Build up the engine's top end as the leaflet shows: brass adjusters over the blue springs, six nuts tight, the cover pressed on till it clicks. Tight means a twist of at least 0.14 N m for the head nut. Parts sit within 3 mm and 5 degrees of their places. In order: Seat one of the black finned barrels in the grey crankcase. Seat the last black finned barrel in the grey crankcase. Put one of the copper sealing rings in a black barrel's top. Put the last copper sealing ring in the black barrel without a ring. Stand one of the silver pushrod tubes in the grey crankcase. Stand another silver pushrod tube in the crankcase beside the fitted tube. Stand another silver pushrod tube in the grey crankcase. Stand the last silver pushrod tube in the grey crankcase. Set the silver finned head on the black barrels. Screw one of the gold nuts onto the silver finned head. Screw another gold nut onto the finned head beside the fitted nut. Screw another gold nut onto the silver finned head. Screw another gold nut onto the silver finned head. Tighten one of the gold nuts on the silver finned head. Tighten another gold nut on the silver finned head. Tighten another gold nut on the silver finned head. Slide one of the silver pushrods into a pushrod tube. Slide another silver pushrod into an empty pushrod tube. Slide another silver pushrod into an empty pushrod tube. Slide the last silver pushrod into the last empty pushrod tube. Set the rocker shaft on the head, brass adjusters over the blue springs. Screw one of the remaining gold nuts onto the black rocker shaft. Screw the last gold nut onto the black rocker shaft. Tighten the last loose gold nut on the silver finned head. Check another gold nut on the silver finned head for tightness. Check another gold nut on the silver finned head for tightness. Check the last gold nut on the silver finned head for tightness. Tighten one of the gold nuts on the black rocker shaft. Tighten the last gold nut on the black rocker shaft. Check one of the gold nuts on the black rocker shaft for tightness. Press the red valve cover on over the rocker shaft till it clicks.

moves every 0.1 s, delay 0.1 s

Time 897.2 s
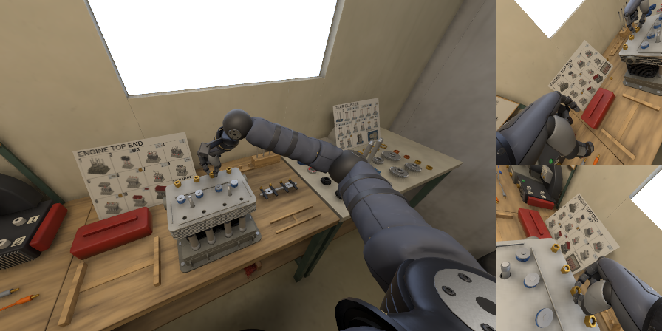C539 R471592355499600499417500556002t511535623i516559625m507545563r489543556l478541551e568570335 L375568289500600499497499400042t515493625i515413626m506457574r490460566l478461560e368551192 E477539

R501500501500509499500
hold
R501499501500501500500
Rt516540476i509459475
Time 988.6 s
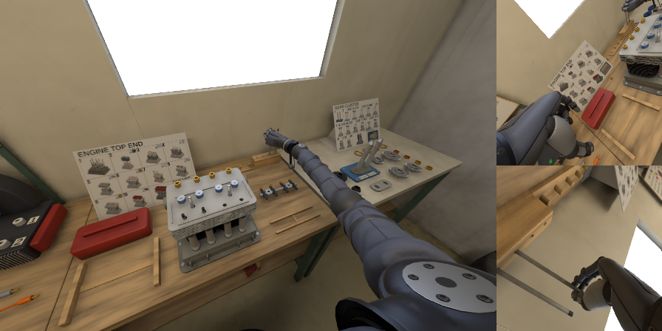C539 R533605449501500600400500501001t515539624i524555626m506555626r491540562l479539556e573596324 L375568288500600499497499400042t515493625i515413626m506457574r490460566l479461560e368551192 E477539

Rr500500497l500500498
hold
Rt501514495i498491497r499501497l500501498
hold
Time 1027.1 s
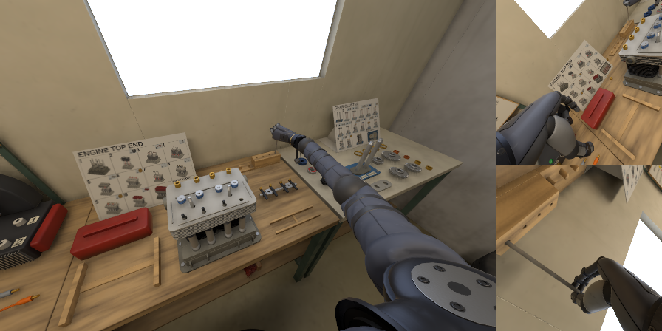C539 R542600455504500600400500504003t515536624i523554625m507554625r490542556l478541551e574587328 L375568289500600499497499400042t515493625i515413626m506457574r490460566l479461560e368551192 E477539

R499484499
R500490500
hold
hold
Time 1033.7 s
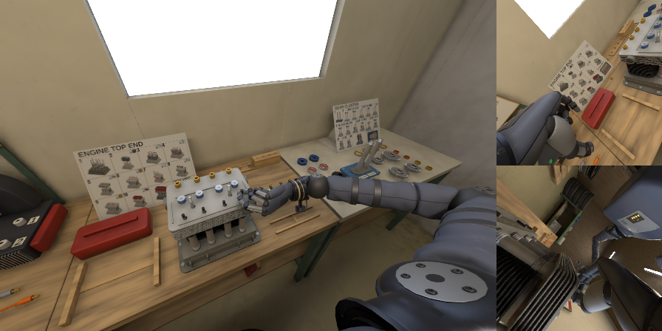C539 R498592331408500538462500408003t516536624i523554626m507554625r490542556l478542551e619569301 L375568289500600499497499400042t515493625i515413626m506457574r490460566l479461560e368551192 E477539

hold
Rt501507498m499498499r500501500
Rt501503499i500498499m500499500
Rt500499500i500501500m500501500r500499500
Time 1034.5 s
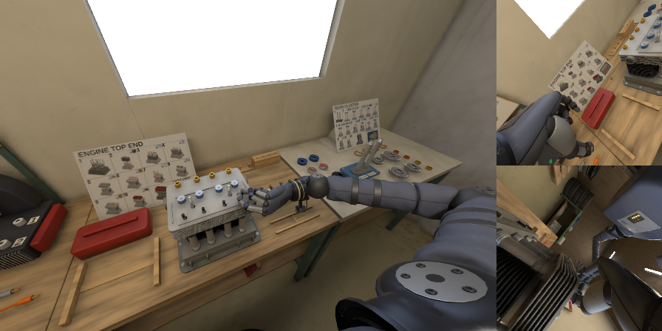C539 R498592331408500538462500408009t516533624i523557625m506557625r490542556l478542551e619569301 L375568289500600499497499400042t515493625i515413626m506457574r490460566l479461560e368552192 E477539

Rt500501500
Rt500501500i500505500m500503500l500500501
Rt500496500i500511500m500507500r500498503l500499503
Rt500495500i501511500r500499506
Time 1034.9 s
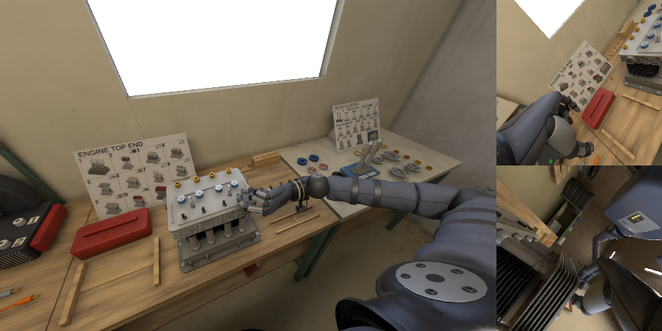C539 R498592331408501539462500408014t516532624i523561625m507561625r490541556l478541551e619569301 L375568288500600499497499400042t515493625i515413626m506457574r490460566l479461560e368551192 E477539

Ri501509500l501498505
Rt500498500r500500503l500500504
Ri501502500r500500502l500500503
Ri501500500r500500502
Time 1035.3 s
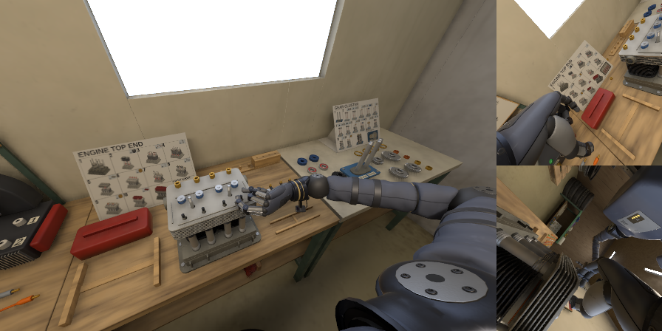C539 R498592331408500538462500408026t515528624i523571625m507566625r490540562l478540557e619569301 L375568289500600499497499400042t515493625i515413626m506457574r490460566l479461560e368552192 E477539

Ri501498500r500500502l501500502
Rr500500502
Ri500497500r500500502
Rl500499501
Ri500497500
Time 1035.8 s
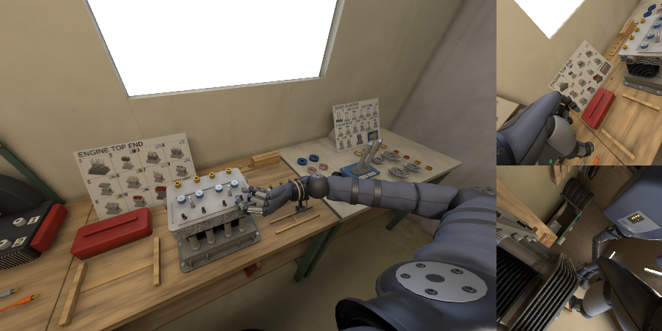C539 R498592331408500538462500408025t515527624i524569625m507566625r490540566l479540559e619569301 L375568289500600499497499400042t515493625i515413626m506457574r490460566l479461560e368552192 E477539

R501491501
R501480501500501500500i500498500
R502478506496504500500
R503484513491509500500t500499500m500501500
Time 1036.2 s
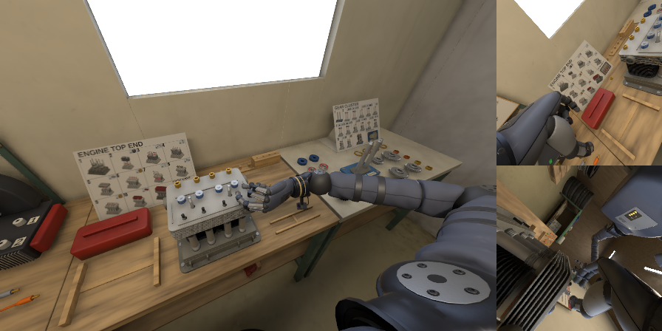C539 R498587331408501540460499408024t515527624i524567625m507566625r490540566l478539560e620567300 L375568288500600499497499400042t515493625i515413626m506457574r490460566l479461560e368551192 E477539

R504492517488512500500i500501500
R504497519487513500500
R505499520486513499500
R505500520486513499500
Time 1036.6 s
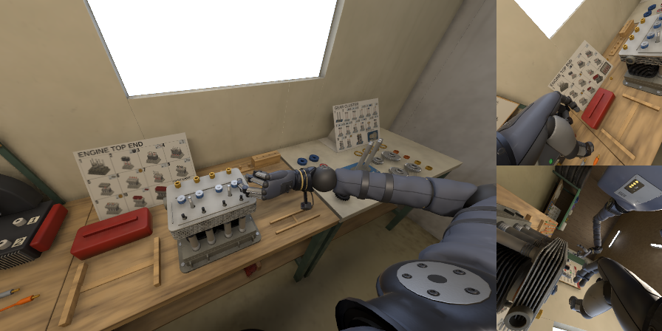C539 R500584339416510554445484418026t515527624i524567625m507567625r490540566l478539560e621565298 L375568288500600499497499400042t515493625i515413626m506457574r490460566l479461560e368551192 E477539

R504500519487513500500
R504500519487513500500
R504499520487513499500
R504499520487513499500t500499500
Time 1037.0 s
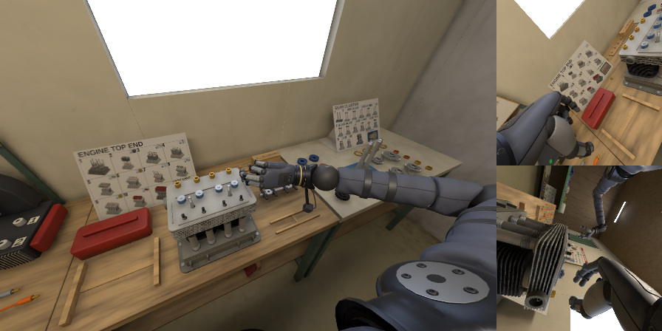C539 R502585349428523566431469435026t515527624i524567625m507567625r490540566l478539560e622564298 L375568289500600499497499400042t515493625i515413626m506457574r490460566l479461560e368552192 E477539

R504499520487513500500
R504499520486513500500
R504499521486513499500
R504499521487513499500i500501500m500501500
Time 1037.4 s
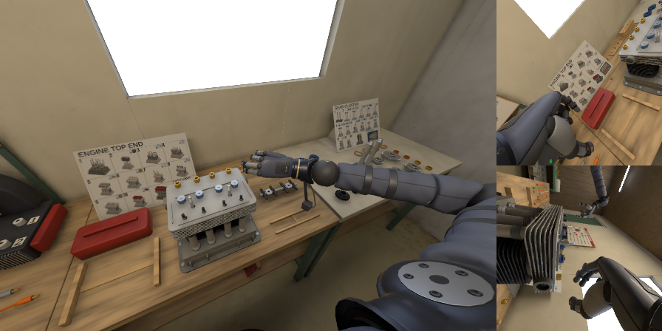C539 R504585357442538572420458457026t515526624i524567625m507567625r490540566l478539560e622564298 L375568289500600499497499400042t515493625i515413626m506457574r490460566l479461560e368552192 E477539

R504499521487513499500
R504499521487513499500
R504498521487513499500
R504500521486513499500
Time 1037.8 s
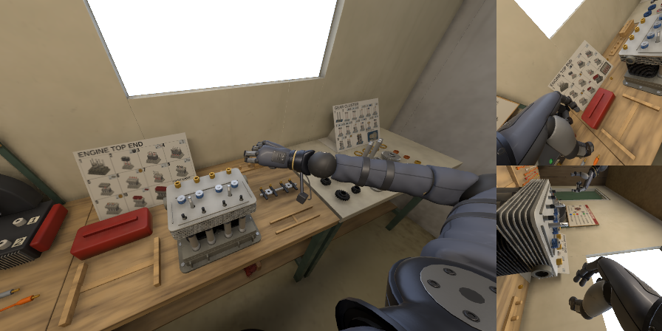C539 R507586367457553573413454482027t515526624i524568625m507568625r490540566l478539560e620561302 L375568289500600499497499400042t515493625i515413626m506457574r490460566l479461560e368552192 E477539

R505501521487513500500e493501509
R506503520487513500500e493504509
R507505519486513499500
R506505518487513499500t500499500
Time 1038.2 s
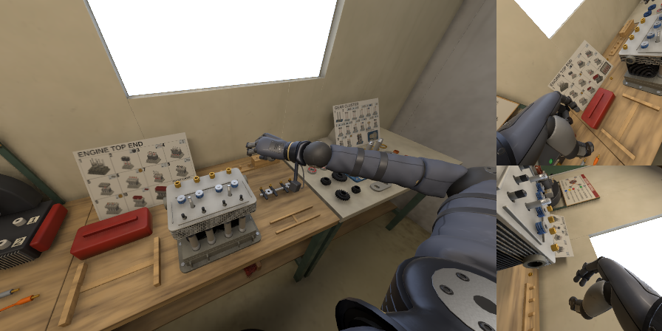C539 R510587376471568567412453509027t515526624i524568625m507568625r490540566l478539560e617560306 L375568288500600499497499400042t515493625i515413626m506457574r490460566l479461560e368551192 E477539

R507507517487513499500
R509510516487513499500
R510513515487513499500
R511516513487513499500i500501500m500501500
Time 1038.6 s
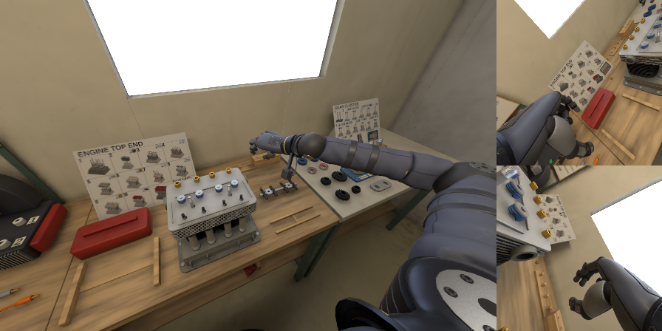C539 R513591382484581556416459535028t515525624i524568625m507568625r490540566l478539560e613560310 L375568289500600499497499400042t515493625i515413626m506457574r490460566l479461560e368551192 E477539

R512519511487513499500
R514523509486513499500
R516527508486513500500
R516530506487513500500
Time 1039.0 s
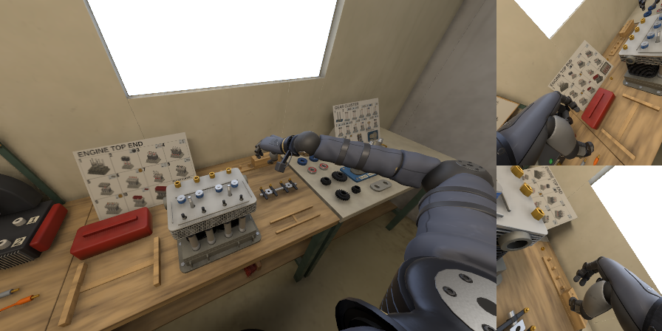C539 R519601386494591540424470558029t515525624i524569625m507569625r490540566l478539560e611562313 L375568289500600499497499400042t515493625i515413626m506457574r490460566l479461560e368551192 E477539

R517531505487513499500
R517530506487513499500
R517531506486513499500
R517531506486513499500t500499500
